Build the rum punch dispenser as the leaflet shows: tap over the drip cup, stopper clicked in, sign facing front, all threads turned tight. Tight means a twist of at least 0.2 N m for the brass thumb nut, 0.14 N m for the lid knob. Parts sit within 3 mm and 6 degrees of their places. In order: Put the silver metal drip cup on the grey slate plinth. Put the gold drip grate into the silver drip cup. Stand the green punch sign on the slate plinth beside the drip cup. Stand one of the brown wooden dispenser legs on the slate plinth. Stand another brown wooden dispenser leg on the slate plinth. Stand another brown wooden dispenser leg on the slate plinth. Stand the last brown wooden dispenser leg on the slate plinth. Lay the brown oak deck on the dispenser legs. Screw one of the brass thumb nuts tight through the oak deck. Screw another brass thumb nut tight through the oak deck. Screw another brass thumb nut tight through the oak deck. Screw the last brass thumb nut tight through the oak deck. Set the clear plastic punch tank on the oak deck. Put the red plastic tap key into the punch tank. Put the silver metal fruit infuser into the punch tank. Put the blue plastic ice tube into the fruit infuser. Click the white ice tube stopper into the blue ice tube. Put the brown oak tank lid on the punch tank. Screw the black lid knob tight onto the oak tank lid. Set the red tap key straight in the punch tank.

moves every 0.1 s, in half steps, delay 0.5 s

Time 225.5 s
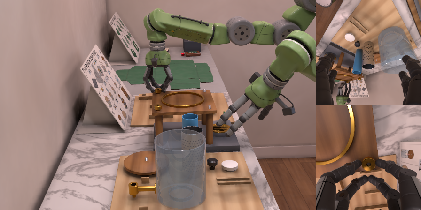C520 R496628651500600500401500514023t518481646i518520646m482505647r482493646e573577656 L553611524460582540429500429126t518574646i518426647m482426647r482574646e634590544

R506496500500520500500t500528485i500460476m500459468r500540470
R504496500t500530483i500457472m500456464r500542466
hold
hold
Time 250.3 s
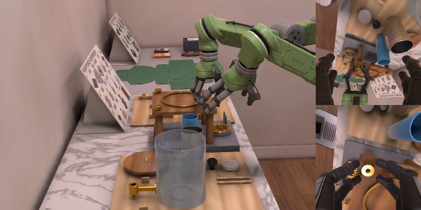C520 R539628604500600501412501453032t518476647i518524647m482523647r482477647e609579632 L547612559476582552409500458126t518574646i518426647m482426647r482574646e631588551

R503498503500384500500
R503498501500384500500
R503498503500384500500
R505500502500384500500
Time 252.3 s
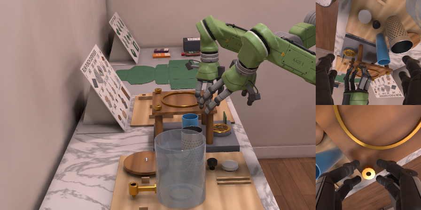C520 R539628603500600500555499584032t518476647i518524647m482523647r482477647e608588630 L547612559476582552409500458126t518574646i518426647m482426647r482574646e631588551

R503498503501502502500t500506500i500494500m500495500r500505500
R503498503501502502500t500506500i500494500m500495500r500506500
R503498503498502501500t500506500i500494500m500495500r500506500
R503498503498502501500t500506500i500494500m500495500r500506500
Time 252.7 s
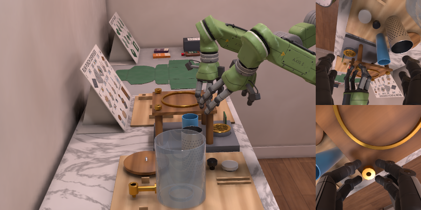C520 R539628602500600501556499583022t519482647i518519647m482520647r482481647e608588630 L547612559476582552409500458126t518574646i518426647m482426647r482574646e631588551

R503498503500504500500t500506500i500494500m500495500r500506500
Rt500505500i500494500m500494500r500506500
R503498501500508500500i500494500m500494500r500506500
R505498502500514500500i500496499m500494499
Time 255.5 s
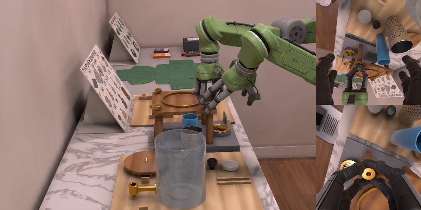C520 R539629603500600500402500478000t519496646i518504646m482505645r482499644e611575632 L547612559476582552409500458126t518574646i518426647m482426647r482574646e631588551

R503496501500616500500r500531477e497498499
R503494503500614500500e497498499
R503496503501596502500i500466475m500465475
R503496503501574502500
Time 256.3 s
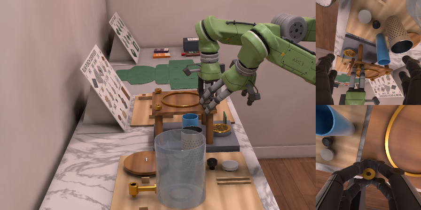C520 R539629603500600501495499600000t519495646i518503645m482506646r482499644e611572632 L547612559476582552409500458126t518574646i518426647m482426647r482574646e631589551

hold
hold
hold
R503494503
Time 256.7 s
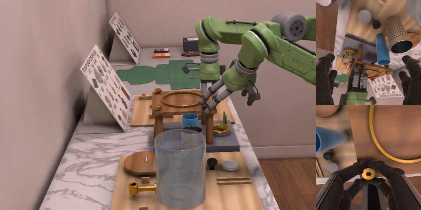C520 R539629603500600500507499600000t519495647i518503645m482506646r482499644e611570632 L547612559476582552409500458126t518574646i518426647m482426647r482574646e631589551

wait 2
R503494501500496500500t500518490i500478486m500477486r500519488
R503494501500490500500t500506495i500491494m500489494r500506496
R503496503498472501500t500493499i500507500m500505499r500490501e497512499 Le497498499
R505496502498450501500t499488500i500513501m500510500r500485502
R505496502500420500500t499487501i500515502m500512502r500485503
R503496501501396502500i500512502m500510502r500488502
R503500501500384500500t500498501i500504501m500504501r500496501
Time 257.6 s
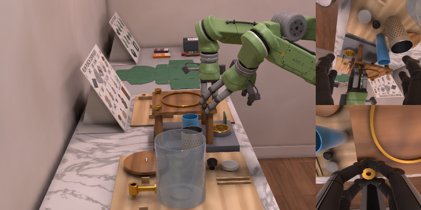C520 R539628603500600501503499600000t519496646i518503645m482506646r482499644e611570632 L547612559476582552409500458126t518574646i518426647m482426647r482574646e631589551

R503500501500382500500
R503498501500382500500t500501500i500499500r500501500
R505500502500382500500
R505500502500382500500
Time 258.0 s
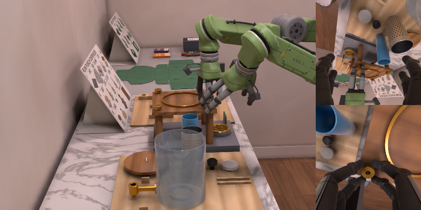C520 R539628603500600500450499587017t518483646i518516646m482516646r482484646e611574632 L548611559476582552409500458126t518574646i518426647m482426647r482574646e631588551

R503500503500384500500
R503498503500384500500
R503498501500382500500
R503498501500382500500
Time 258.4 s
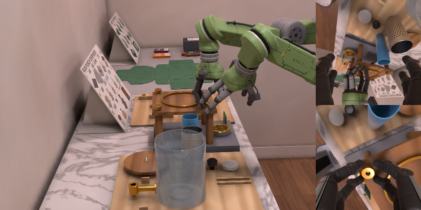C520 R539628602500600500401500517018t518483647i518517647m482517647r482483647e610577631 L547612559476582552409500458126t518574646i518426647m482426647r482574646e631588551

R503498501500382500500
R503498503500382500500
R503498503500382500500
R503498503500384500500
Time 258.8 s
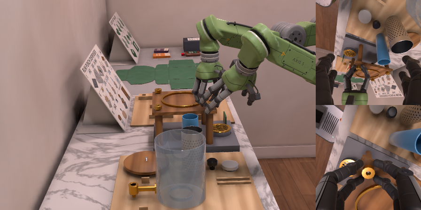C520 R539628603499600500431500428018t518483646i518517647m482517647r482483647e610580631 L547612559476582552409500458126t518574646i518426647m482426647r482574646e631588551

R503498503500384500500
R503498501500382500500
R503498501500382500500
R504498500500382500500
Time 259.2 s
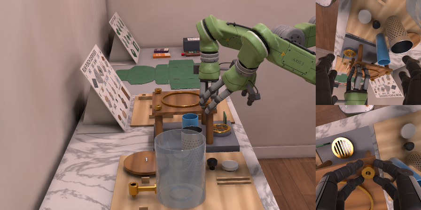C520 R539628603500600500500500400018t518483646i518517647m482517647r482483647e609583631 L547612559476582552409500458126t518574646i518426647m482426647r482574646e631588551

R503498503501382502500
R503498503500384500500
R505498502500384500500
R503496501500382500500
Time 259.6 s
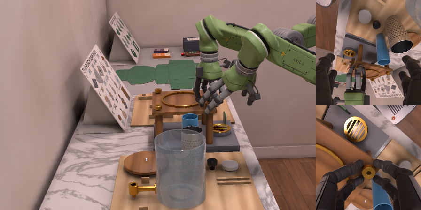C520 R539628603500600500577500436018t518483646i518517647m482517647r482483647e608585631 L547612559476582552409500458126t518574646i518426647m482426647r482574646e631588551

R503498501500386500500
R503498501500404500500
R503498503498428501500
R505498502498460501500
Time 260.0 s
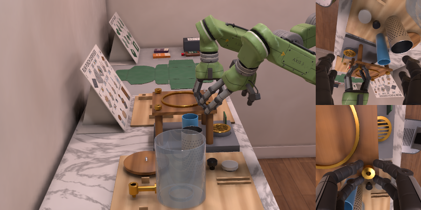C520 R539628603500600500599500517018t518483646i518517647m482517647r482483647e608587631 L547612559476582552409500458126t518574646i518426647m482426647r482574646e631588551

R505498502500486500500
hold
hold
hold
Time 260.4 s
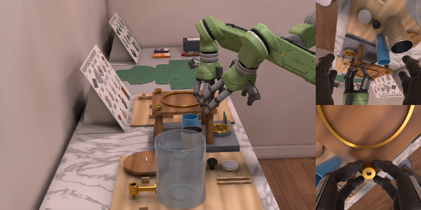C520 R539628603500600500563500577018t518483646i518517647m482517647r482483647e608588630 L547612559476582552409500458126t518574646i518426647m482426647r482574646e631588551

hold
hold
R503500501
hold
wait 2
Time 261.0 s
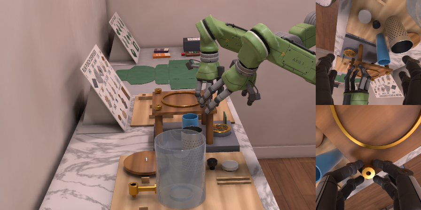C520 R539628603500600500559499581018t518483646i518517647m482517647r482483647e608588630 L547612559476582552409500458126t518574646i518426647m482426647r482574646e631588551

Rt500504500i500495500m500495500r500505500
R503498503500502500500
Rt500504500i500494500m500495500r500505500
R505498502501502502500t500504500i500494500m500495500r500505500
R505496502499504503500t500504500i500494500m500495500r500505500
R503498503500504500500t500504500i500494500m500495500r500505500
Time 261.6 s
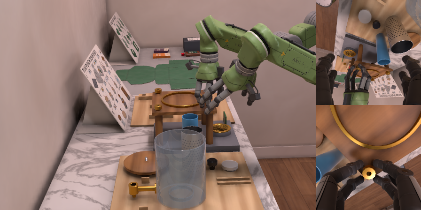C520 R539628602500600500559499581014t518485646i518515647m482515647r482485647e607588630 L547612559476582552409500458126t518574646i518426647m482426647r482574646e631588551

R503498503500508500500t500504500i500495500m500495500r500505500
R503498501500514500500t500504501m500495500r500504500
R503498501500530500500t500502499i500495498m500495498r500504498
R503498501500550500500t500511495i500482491m500483492r500517492
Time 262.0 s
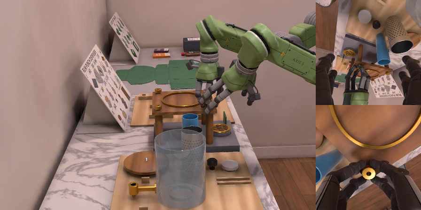C520 R539628603499600500561500579002t518490646i518509647m482509647r482491647e608588630 L547612559476582552409500458126t518574646i518426647m482426647r482574646e631588551

R503498503500580500500t500518490i500473484m500472484r500527485
R503498503498604501500t500521489i500470482m500470482r500529483
R503498501498614501500t500521488i500469480m500469480r500529481
R503498501500616500500t500523486i500466477m500465477r500532478
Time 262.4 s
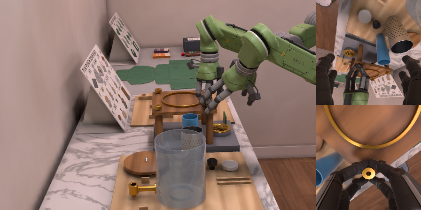C520 R539628602500600501573500568000t518493647i518506647m482507647r482494647e608588630 L547612559476582552409500458126t518574646i518426647m482426647r482574646e631588551

R504496500500616500500t500524485i500465475m500462474r500535475
R504496500500618500500t500525484i500464473m500461472r500536474
R503496501500618500500i500465474e500488500
R503496501500616500500
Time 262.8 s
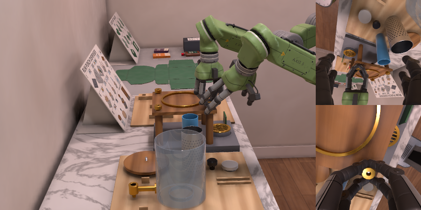C520 R539628603500600500600500510000t519495646i518502646m482506647r482496646e608586631 L547612559476582552409500458126t518574646i518426647m482426647r482574646e631588551

R503496501500616500500
R503496503500616500500t499526483i500465473
R503496503500616500500
R503496501500618500500i500464473e500486500
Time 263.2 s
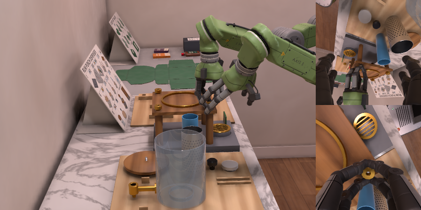C520 R539628603500600500572500430000t519495646i518502646m482505647r482498645e609583631 L547612559476582552409500458126t518574646i518426647m482426647r482574646e631588551

R503496501500618500500
R503496501501616502500i500465473r500533475
R503496503501616502500
R503496501500616500500i500464473
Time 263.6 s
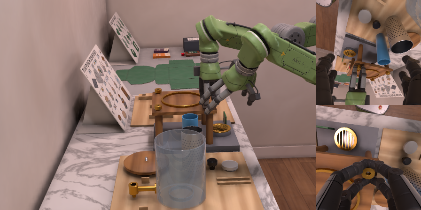C520 R539628603500600500494500400000t519495646i518502646m482506647r482498645e610580631 L547612559476582552409500458126t518574646i518426647m482426647r482574646e631588551

R503498501498616501500e498484501
R503496501498618501500i500465473
R503496501500618500500e498486501
R503496501500616500500e497494499
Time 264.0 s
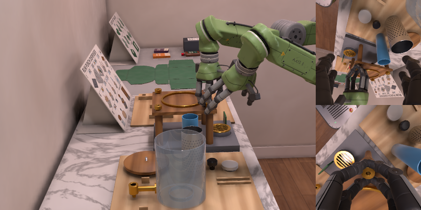C520 R539628603500600501414500449000t519495646i518502646m482506647r482499645e610576631 L547612559476582552409500458126t518574646i518426647m482426647r482574646e631588551

R503496501501616502500i500463472e498500501
R503498501501616502500m500460470e498498501
R503496501500616500500i500464473r500532476e497498499
R503496501500614500500
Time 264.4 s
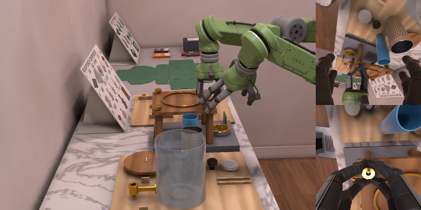C520 R539628603500600500403500522000t519494646i518503646m482507648r482499644e610573632 L547611559476582552409500458126t518574646i518426647m482426647r482574646e631588551

R503498503500596500500e498490501
R503496503500572500500i500463472e498502501
R503496503500542500500
hold
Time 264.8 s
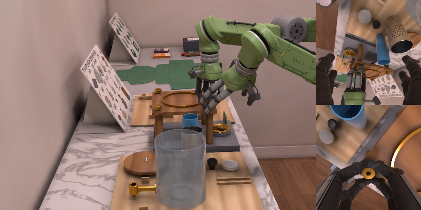C520 R539628602500600501453500588000t519494646i518503646m482507648r482500644e611573631 L547611559476582552409500458126t518574646i518426647m482426647r482574646e631588551

hold
hold
hold
hold
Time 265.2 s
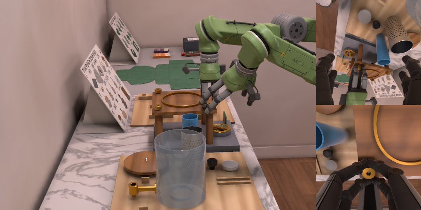C520 R539628602500600500507499600000t519494646i518503646m482508648r482500644e611572632 L547612559476582552409500458126t518574646i518426647m482426647r482574646e631589551

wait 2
R503496503501496502500t499524486i500467476m500462474r500528480
R503496503501490502500t499511493i500483489m500479487r500512492
R503494503498472501500t499496499i500505498m500501497r500491501
R503496501497450499500t499490500i500513500m500509499r500483503
R503496501500420500500i500515502
R503494501500396500500t500491501i500514502m500511501r500486502
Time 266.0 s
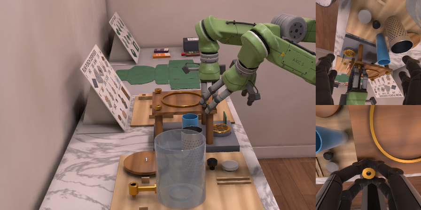C520 R539628603500600501506499600000t519494646i518503646m482507648r482501644e611573632 L547612559476582552409500458126t518574646i518426647m482426647r482574646e631589551

R505500502500384500500t500497501i500505501m500505501r500493501
R503500503500382500500i500501500m500501500r500498500
R503502503500382500500t500501500r500501500
R503498501500382500500
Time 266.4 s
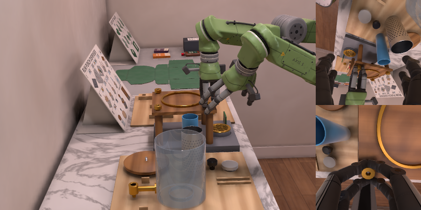C520 R539628603500600500469500595010t518486646i518512646m482512646r482488646e611574632 L547612559476582552409500458126t518574646i518426647m482426647r482574646e631589551

R503498503500384500500
R505498502500382500500
R503498503500382500500
R503498501500382500500
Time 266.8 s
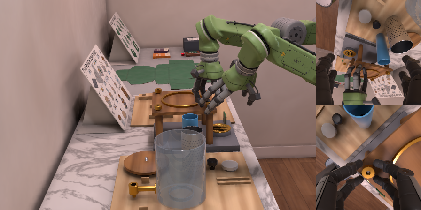C520 R539628603500600500412500548019t518483647i518517647m482517647r482482647e610577631 L547612559476582552409500458126t518574646i518426647m482426647r482574646e631589551

R503498501500384500500
R503498501500384500500
R503498503500382500500
R503500503500382500500
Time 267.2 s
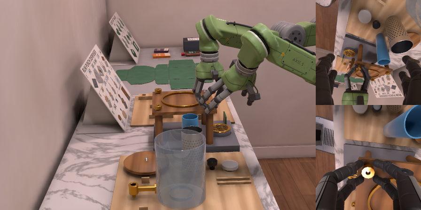C520 R539628603500600500407500464017t518484646i518517647m482517647r482483646e610580631 L547612559476582552409500458126t518574646i518426647m482426647r482574646e631589551

R503498501500382500500
R503498501500382500500
R505498502500384500500
R505498502500384500500
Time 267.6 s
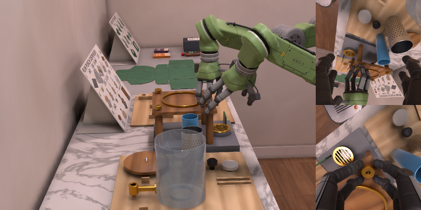C520 R539628603500600500478500402017t518484646i518517647m482517647r482483646e609583631 L547612559476582552409500458126t518574646i518426647m482426647r482574646e631589551

R503496501500382500500
R503498501500382500500
R503500503500382500500
R503498503500382500500
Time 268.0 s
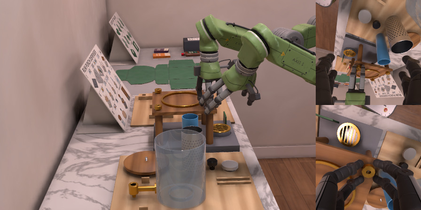C520 R539628603500600500552500415017t518484646i518517647m482517647r482483646e609585631 L547612559476582552409500458126t518574646i518426647m482426647r482574646e631589551

R503498503500382500500
R505498502500386500500
R504498500498404501500
R503498501498428501500
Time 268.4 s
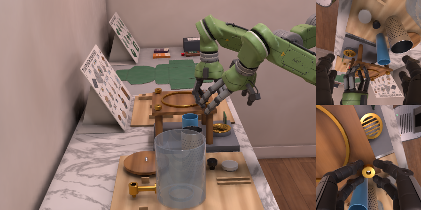C520 R539628603500600501600500496017t518484646i518517647m482517647r482483646e608587631 L547612559476582552409500458126t518574646i518426647m482426647r482574646e631589551

R503498503500460500500
hold
hold
hold
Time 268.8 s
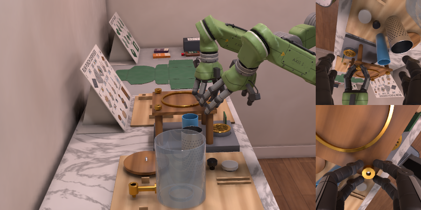C520 R539628603500600501577499564017t518484646i518517647m482517647r482483646e607588630 L547612559476582552409500458126t518574646i518426647m482426647r482574646e631589551

hold
hold
hold
hold
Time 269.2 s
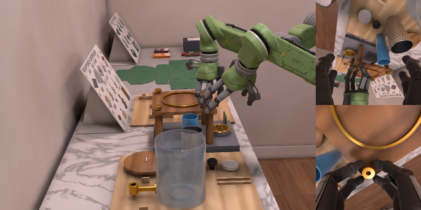C520 R539628603500600500559499581017t518484646i518517647m482517647r482483646e607589630 L547612559476582552409500458126t518574646i518426647m482426647r482574646e631589551

Rt500504500i500495500m500495500r500505500
hold
R503498501500502500500t500504500i500495500m500495500r500505500
Rt500504500i500495500m500495500r500505500
R505498502501502502500t500504500i500495500m500495500r500505500
R505500502501504502500t500504500i500495500m500495500r500505500
R503498503500508500500t500504500i500495500m500494500r500505500
R503498503498514501500t500504500i500495500r500504500
